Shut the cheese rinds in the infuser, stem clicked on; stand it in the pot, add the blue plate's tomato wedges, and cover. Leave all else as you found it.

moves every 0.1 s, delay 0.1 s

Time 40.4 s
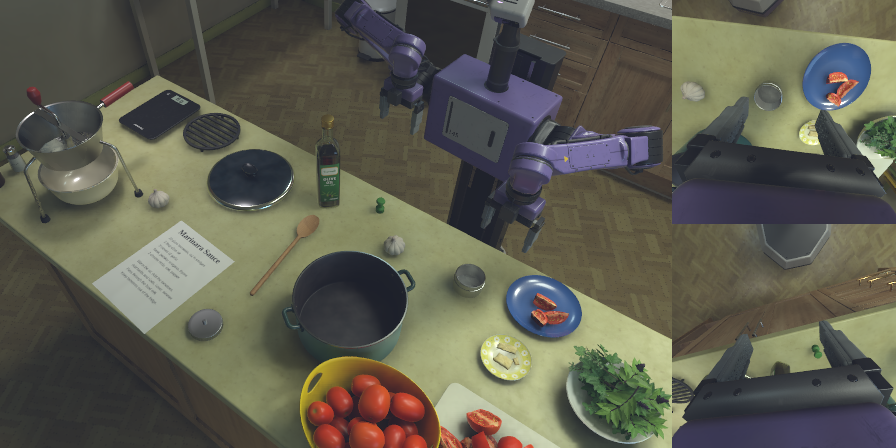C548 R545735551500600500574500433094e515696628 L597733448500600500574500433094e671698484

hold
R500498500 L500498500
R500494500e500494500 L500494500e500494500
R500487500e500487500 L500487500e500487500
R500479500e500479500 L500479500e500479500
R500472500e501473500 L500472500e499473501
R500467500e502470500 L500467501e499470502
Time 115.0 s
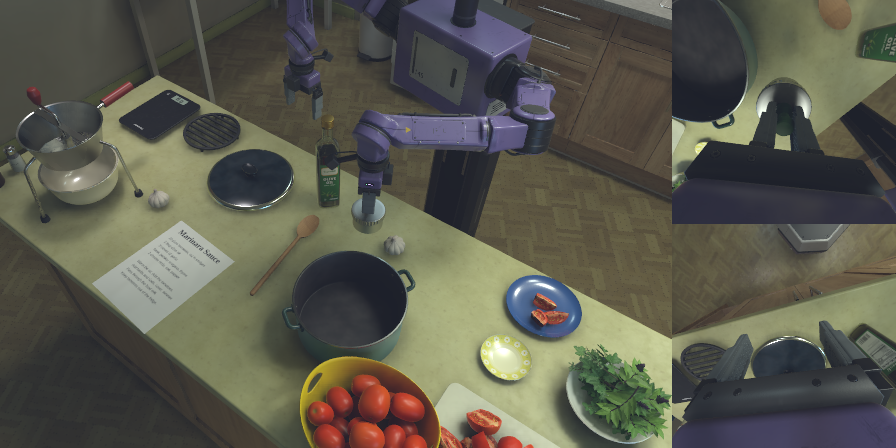C548 R478740573500600500575500434094e480670656 L521729467499600500513500599023e604682479

B503500501
B503500501
B504500502
B505500502
B505500502
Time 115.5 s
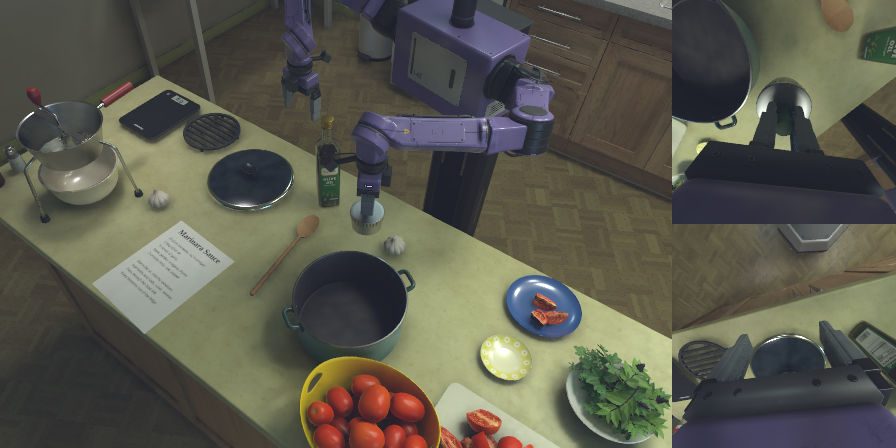C548 R477740571500600500575500434094e479670654 L520729465499600500513500599023e603682477

B505500502
B505500502
B505500502
B505500502
B506500502
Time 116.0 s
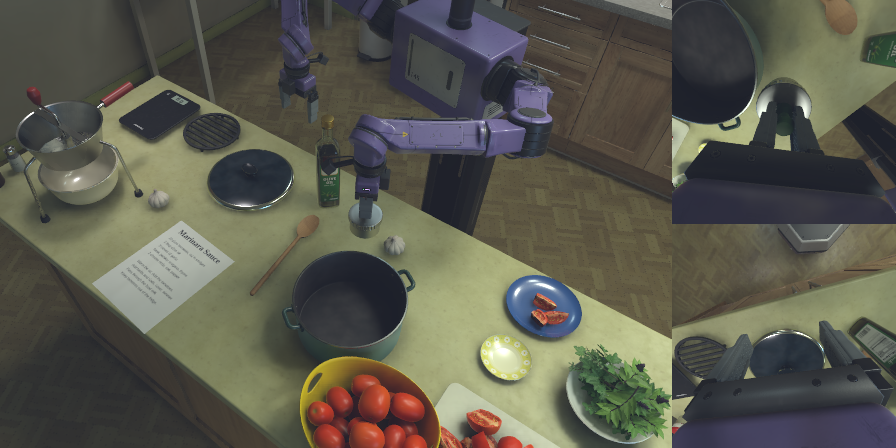C548 R475740569500600500576500435094e476670652 L519729463499600500512500599023e602682476

B506500502
B506500502
B505500502
B505500502
B506500502
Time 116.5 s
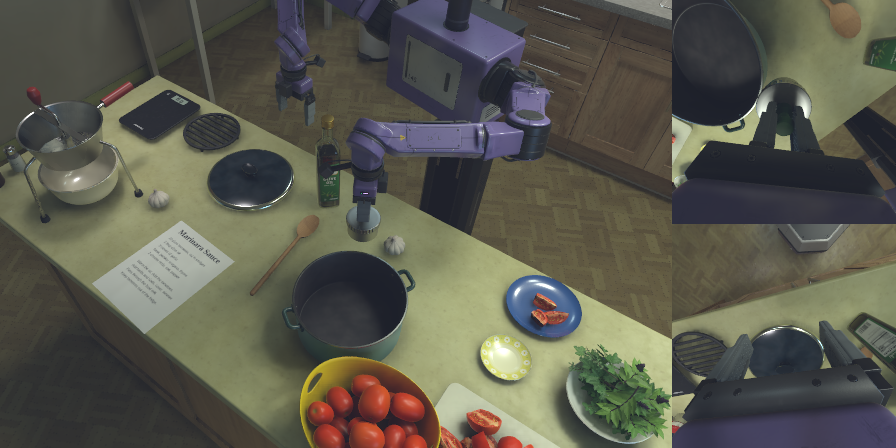C548 R473741566500600500576500435094e474670649 L518729460499600500511500599023e601682474

B506500502
B505500502
B505500502
B505500502
B505500502
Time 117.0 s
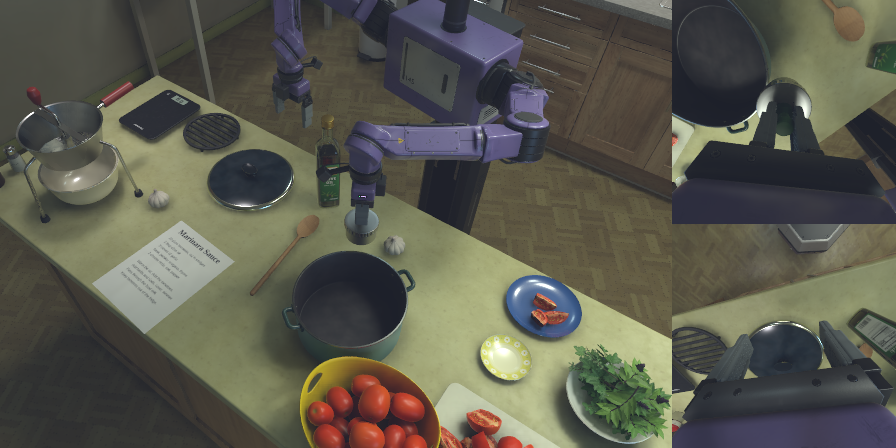C548 R471741563500600500577500436094e471670646 L516729458499600500511500599023e599682472

B504500501
B504500501
B503500501
B503500501
B503500501
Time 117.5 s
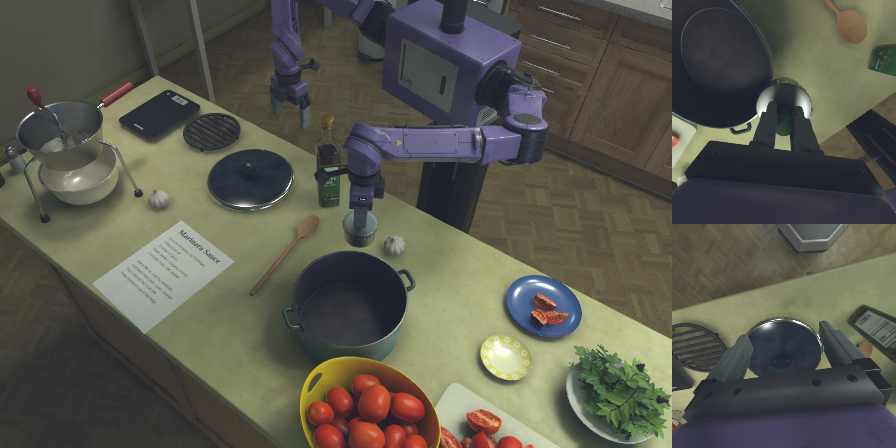C548 R470741561500600500577500436094e470670644 L516729456499600500510500599023e599682471

hold
B502500501
hold
B501500501
hold
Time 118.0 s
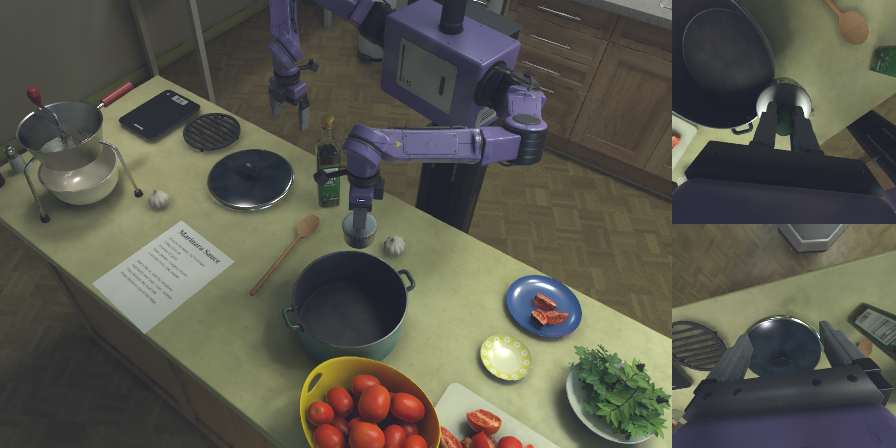C548 R469741560500600500577500436094e469670643 L515729455499600500510500600023e598682470

hold
B501500500
hold
B502500500
hold
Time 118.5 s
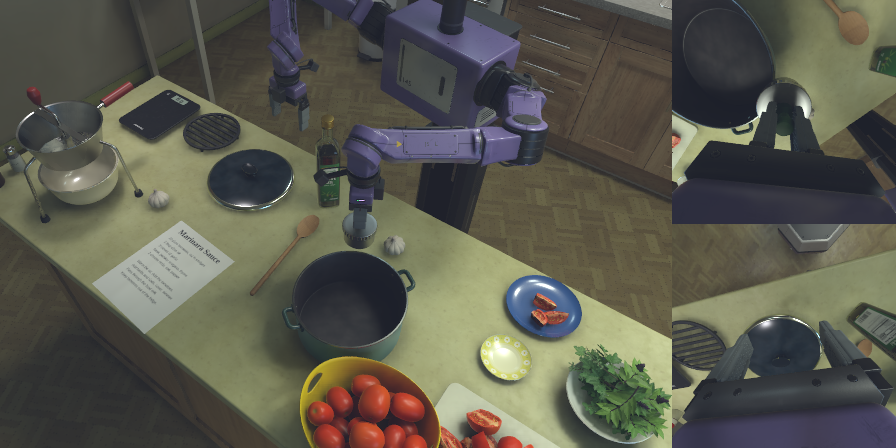C548 R469741560500600500577500437094e468670643 L515729455499600500510500600023e598682470

B502500501
B502500501
B503500501
B503500501
B504500501
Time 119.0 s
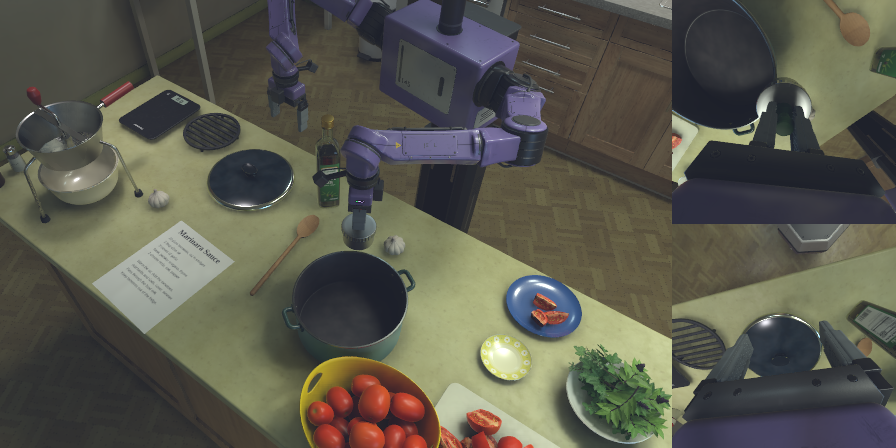C548 R468740559500600500577500437094e467670642 L515729454499600500510500600023e597682469

B504500502
B505500502
B505500502
B505500502
B505500502
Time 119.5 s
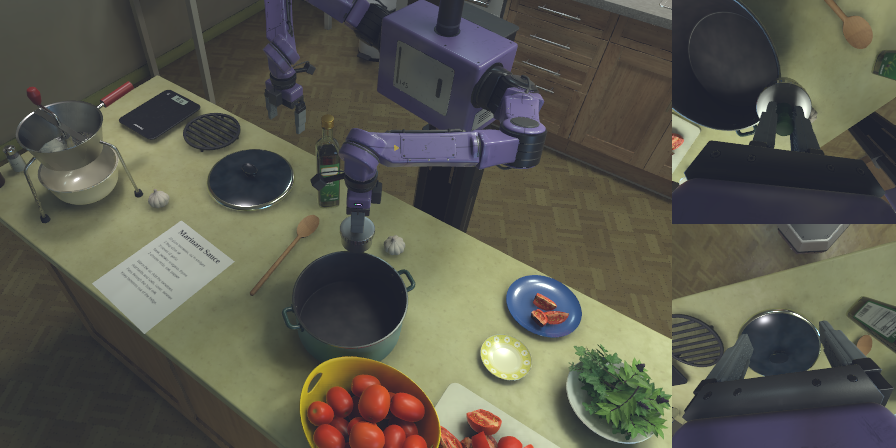C548 R467741556500600500578500437094e465670639 L514729452499600500509500600023e596682468

B505500502
B505500502
B505500502
B506500502
B506500502
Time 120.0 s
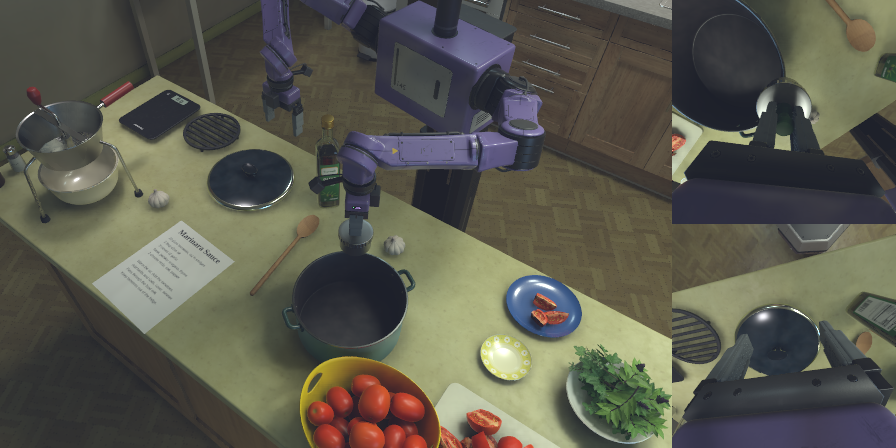C548 R465740554500600500578500438094e463670637 L513729450499600500508500600023e595682466

B506500502
B505500502
B505500502
B505500502
B506500502
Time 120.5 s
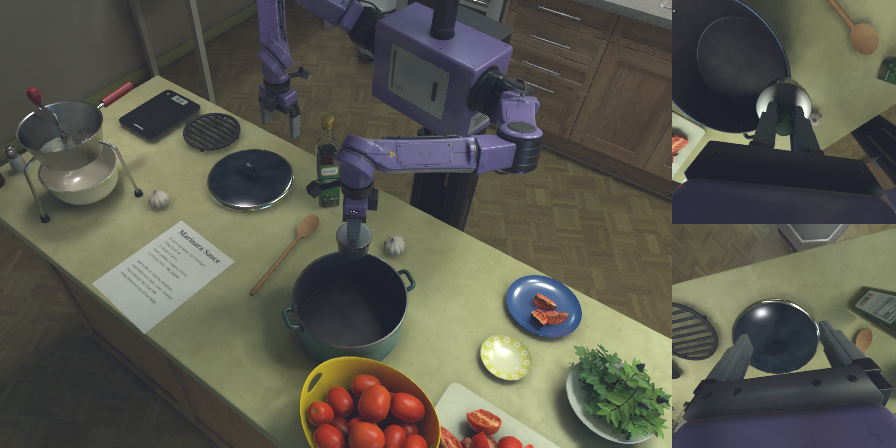C548 R463740551500600500579500438094e461670634 L512729447499600500507500600023e594682464

B505500502
B505500502
B505500501
B505500501
B504500501
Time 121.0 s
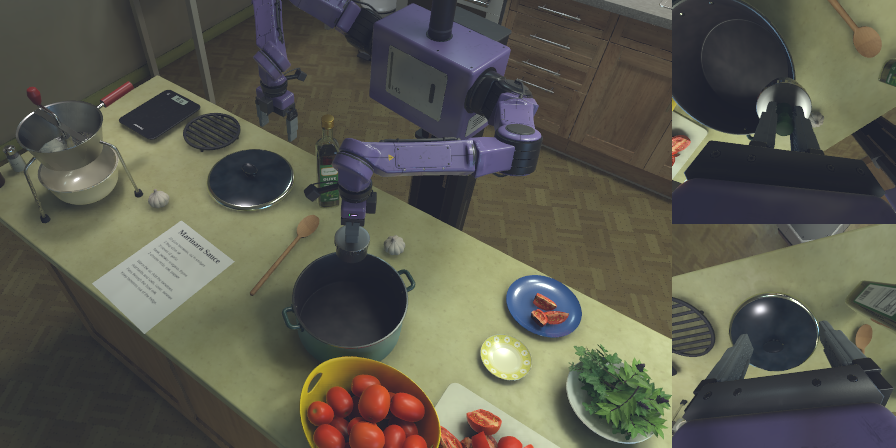C548 R461740548500600500579500439094e458670631 L511729445499600500507500600023e593682462

B504500502
B503500502
B503500501
B503500501
hold
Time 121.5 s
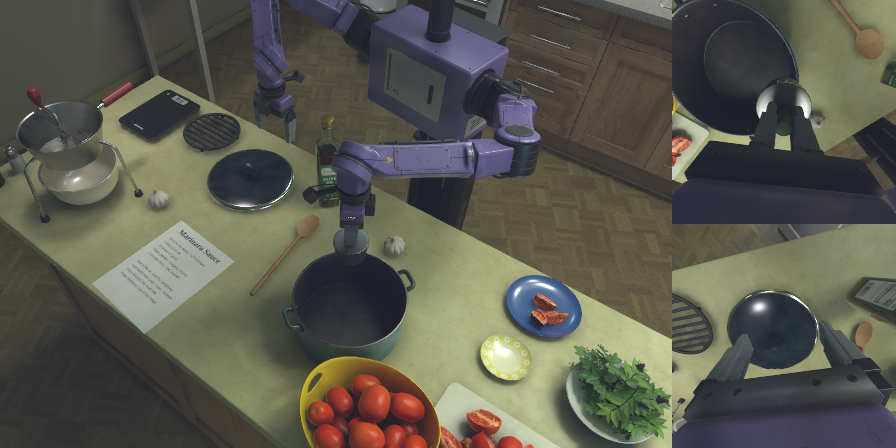C548 R460740547500600500579500439094e457670629 L510729443499600500506500600023e592682461

B502500501
hold
hold
hold
B501500500
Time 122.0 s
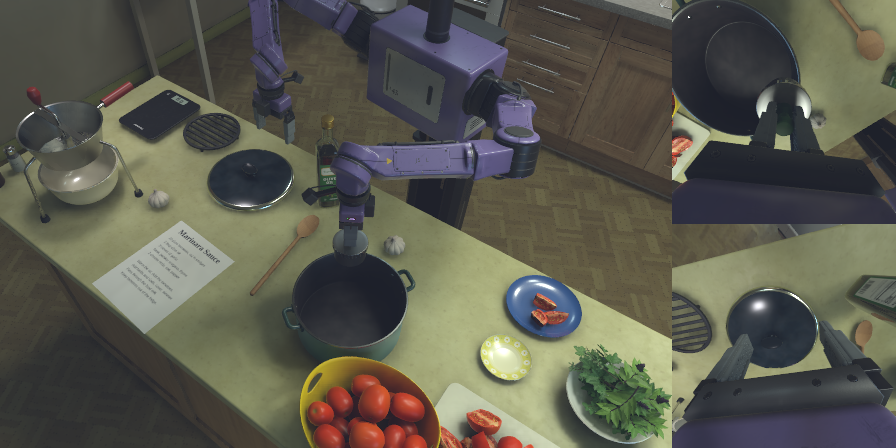C548 R460741546500600500579500439094e456670629 L510729443499600500506500600023e592682461

hold
B501500500
B502500501
B503500501
B503500501
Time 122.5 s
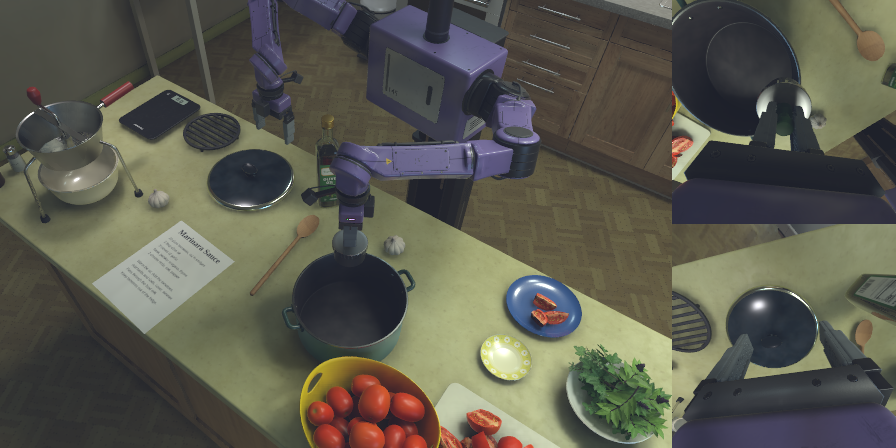C548 R460740545500600500580500439094e456670628 L510729442499600500506500600023e592682460

B504500501
B505500502
B505500502
B505500502
B505500502
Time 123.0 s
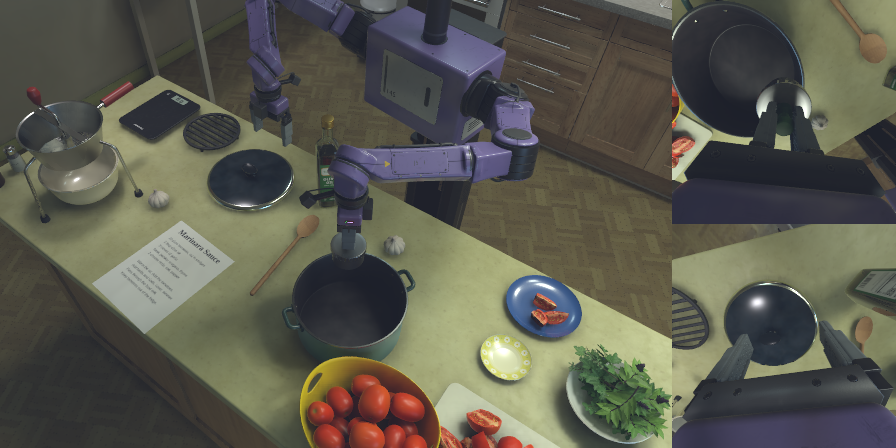C548 R458741543500600500580500440094e454670626 L509729440499600500505500600023e591682459

B505500502
B505500502
B505500502
B505500502
B505500502
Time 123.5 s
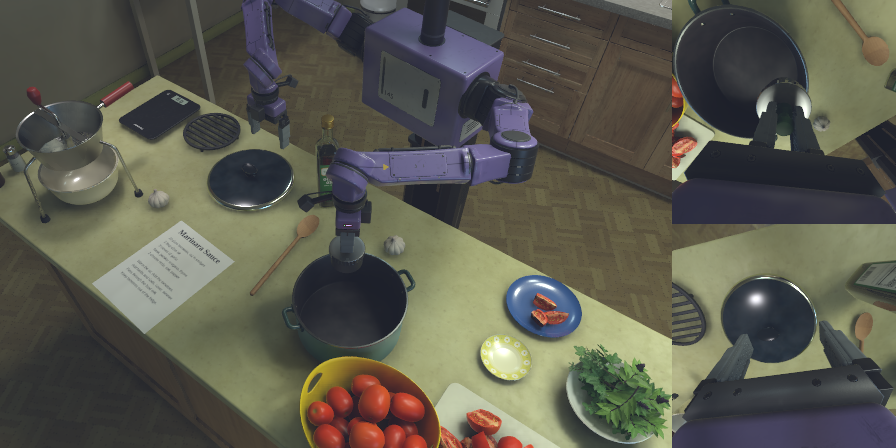C548 R456741540500600500580500440094e452670623 L508729438499600500505500600023e590682457

B505500502
B504500501
B504500501
B503500501
B503500501
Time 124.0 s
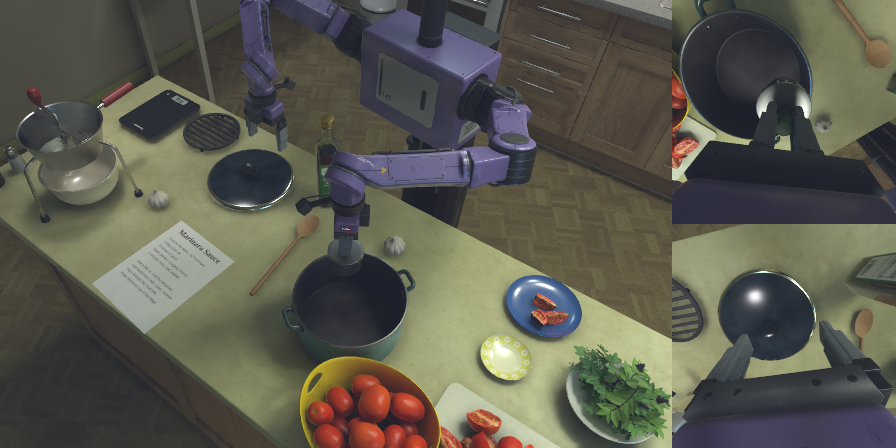C548 R455741538500600500581500441094e450670621 L507729436499600500504500600023e589682455

hold
hold
hold
hold
L501513502
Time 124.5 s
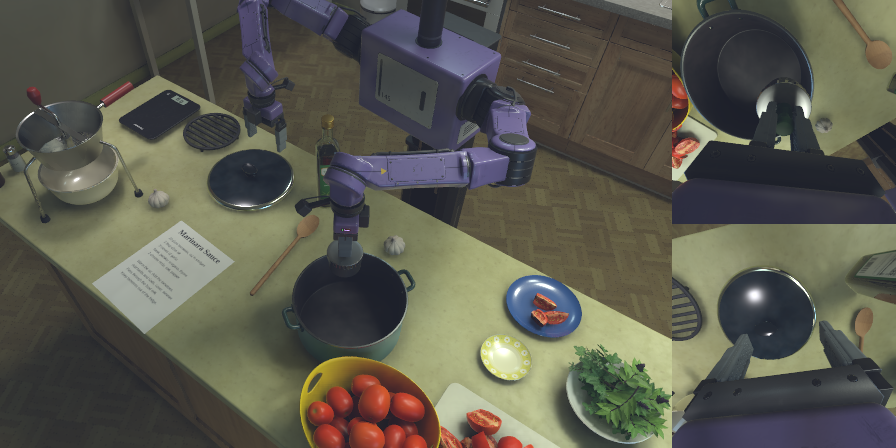C548 R455740538500600500581500441094e450670620 L507729435499600500504500600023e589682455

L502528503
L502546503
L502556502
L501561501
L501560501e500529494
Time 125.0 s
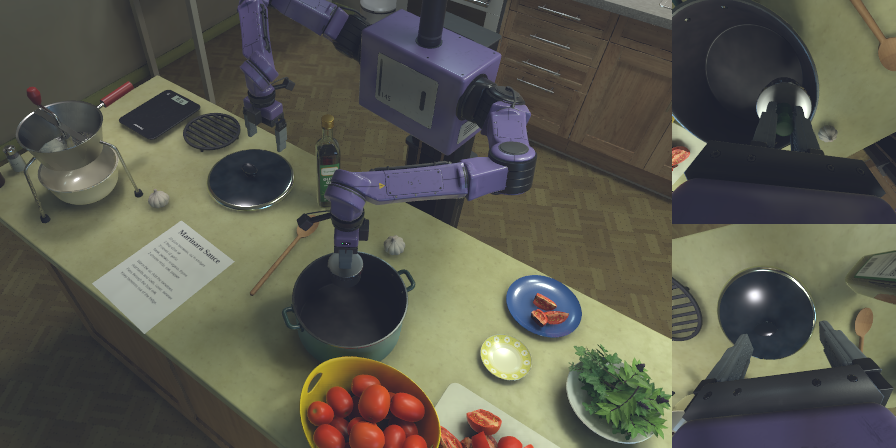C548 R455741538500600500581500441094e450670620 L507746436500600500504500600023e590688453

L500550500500500500500e499525496
L500539501
L500527501
L501519501500500500521
L501511500
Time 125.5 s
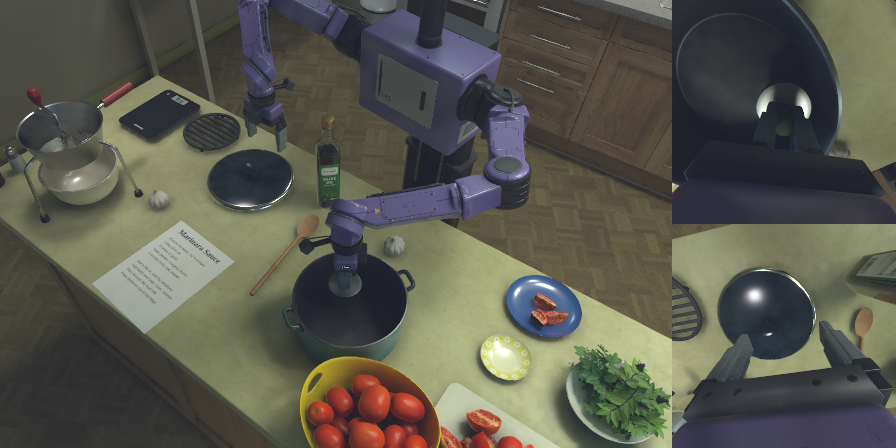C548 R455741538500600500581500441094e450670620 L507762436500600500504500600041e589695452

hold
L500503500
L500501500
hold
hold
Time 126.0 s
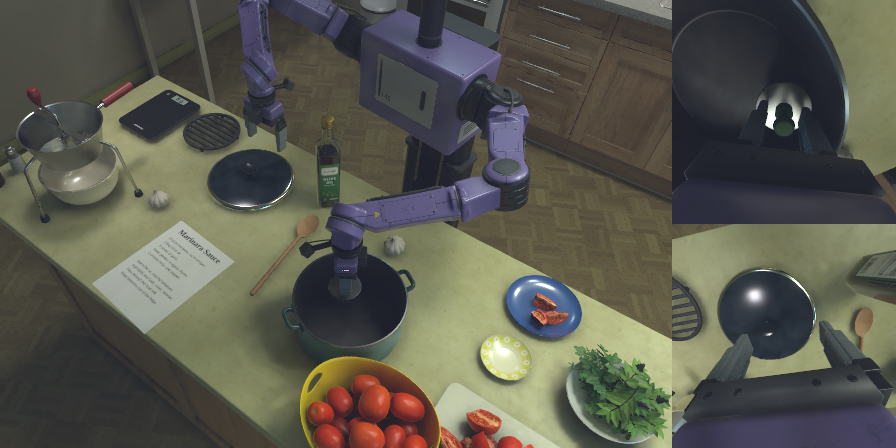C548 R455741538500600500581500441094e450670620 L507763436500600500504500600044e589696452

L500482500
L500465500
L503447500
L510442499
L527451497500497500500e527482500
L546466495500494500500
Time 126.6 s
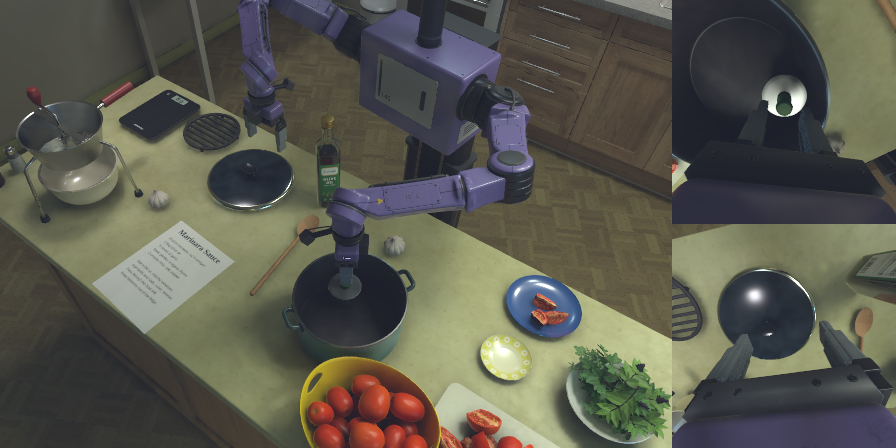C548 R455741538500600500581500441094e450670620 L509748436499600500504500600044e593688453

L562483493500492500500
L571493491500491500511
L575498491501490499500
L576500492501489499500
L576500492501489499500
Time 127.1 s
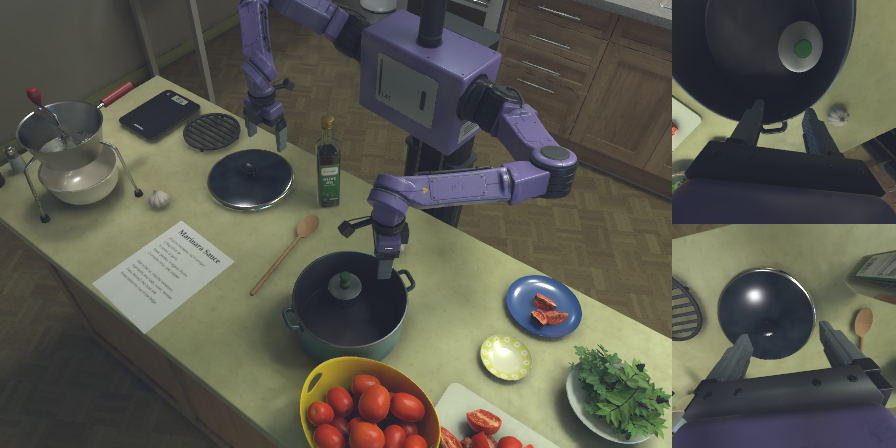C548 R455740538500600500581500441094e450670620 L533741433499600499493501600055e618689454

L577501492500489499500
L577501491500490499500
L577502491500490499500
L577501492501490499500
L577501492501489499500
